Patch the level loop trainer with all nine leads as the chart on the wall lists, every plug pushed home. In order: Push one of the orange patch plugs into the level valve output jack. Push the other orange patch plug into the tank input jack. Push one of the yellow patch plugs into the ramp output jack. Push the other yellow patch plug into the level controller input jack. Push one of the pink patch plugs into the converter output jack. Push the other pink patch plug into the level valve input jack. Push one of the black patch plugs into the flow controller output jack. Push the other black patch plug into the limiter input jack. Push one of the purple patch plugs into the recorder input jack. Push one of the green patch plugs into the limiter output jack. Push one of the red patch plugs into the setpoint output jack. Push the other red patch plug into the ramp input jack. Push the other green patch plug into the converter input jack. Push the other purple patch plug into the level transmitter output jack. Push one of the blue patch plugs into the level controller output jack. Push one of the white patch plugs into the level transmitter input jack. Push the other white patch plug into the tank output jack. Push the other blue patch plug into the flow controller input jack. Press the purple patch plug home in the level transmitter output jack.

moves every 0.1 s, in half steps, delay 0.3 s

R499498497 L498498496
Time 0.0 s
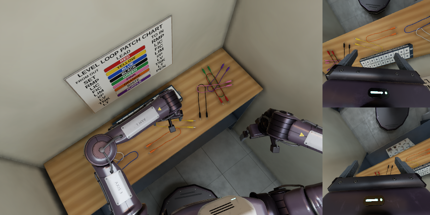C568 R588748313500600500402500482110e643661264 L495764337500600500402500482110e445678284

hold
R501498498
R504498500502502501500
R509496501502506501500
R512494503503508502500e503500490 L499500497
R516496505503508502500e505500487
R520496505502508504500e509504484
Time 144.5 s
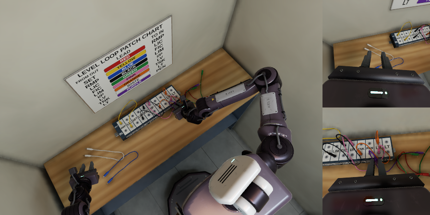C568 R505806376459570558582500558010e598716361 L401774289481570569596500527028e441711171

hold
R505498503
hold
hold
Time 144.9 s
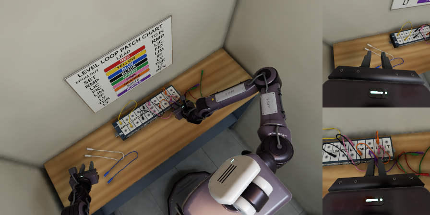C568 R505806376459570558582499558010e598716361 L401774289481570569596500527028e441711171

hold
R473512510499500502500
R446524522e439516502
R438524527
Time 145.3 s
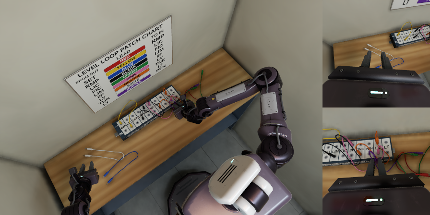C568 R505806376459570558581499558010e599715361 L401774289481570569596500527028e441711171

R448518523
R469514514
R488510509
R500508504
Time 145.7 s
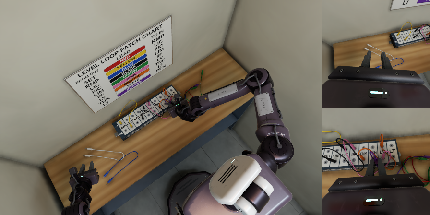C568 R496810381459570558582500558010e589718362 L401774289481570569596500527028e441711172

R504510500
R503510499
R503510499
R504516498
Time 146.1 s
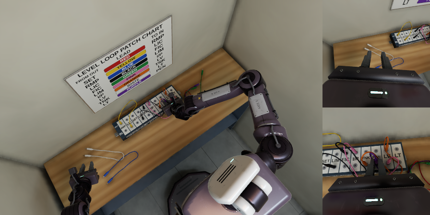C568 R491813383459570558582500558010e584720361 L402774289481570569596500527028e442711171

R506520497
R506518497
hold
hold
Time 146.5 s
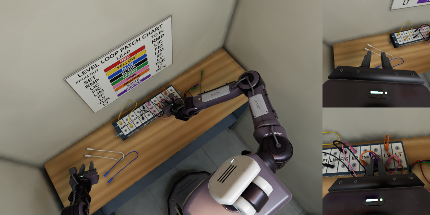C568 R491815383458570559582500558010e584721361 L401774289481570569596500527028e441711172

R506520497
R507524495
R507528495
R507532495
